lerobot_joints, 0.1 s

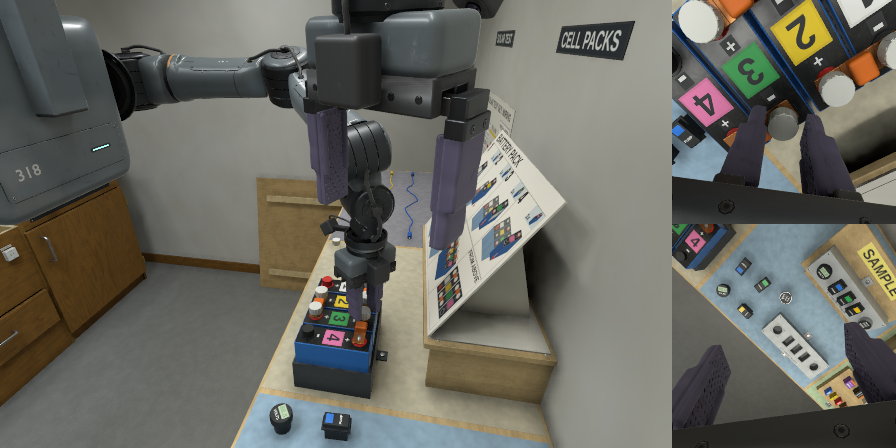R joints 133 12 -138 61 -79 55 -111, 603 -217 453, 2 6 -100, 85 -53 -2, 94. L joints 93 6 -111 68 -72 10 107, 559 44 134, 0 0 -100, 71 70 0, 30. Torso joints 773. Base. Camera 621 -468 563, -19 87 -45, 98 20 -2
{"right_j1.pos": 133.1, "right_j2.pos": 12.4, "right_j3.pos": -137.8, "right_j4.pos": 61.1, "right_j5.pos": -79.0, "right_j6.pos": 55.1, "right_j7.pos": -111.3, "right_grip.pos": 100, "left_j1.pos": 93.3, "left_j2.pos": 6.3, "left_j3.pos": -110.7, "left_j4.pos": 67.6, "left_j5.pos": -72.3, "left_j6.pos": 10.5, "left_j7.pos": 106.9, "left_grip.pos": 32, "t1.pos": 772.9, "forward.pos": 0.0, "left.pos": 0.0, "turn_left.pos": 0.0}

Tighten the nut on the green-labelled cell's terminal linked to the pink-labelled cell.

{"right_j1.pos": 132.9, "right_j2.pos": 12.6, "right_j3.pos": -137.5, "right_j4.pos": 61.4, "right_j5.pos": -78.9, "right_j6.pos": 54.7, "right_j7.pos": -111.0, "right_grip.pos": 100, "left_j1.pos": 93.1, "left_j2.pos": 6.2, "left_j3.pos": -110.7, "left_j4.pos": 67.4, "left_j5.pos": -72.4, "left_j6.pos": 10.4, "left_j7.pos": 136.2, "left_grip.pos": 18, "t1.pos": 774.7, "forward.pos": 0.0, "left.pos": 0.2, "turn_left.pos": 0.0}
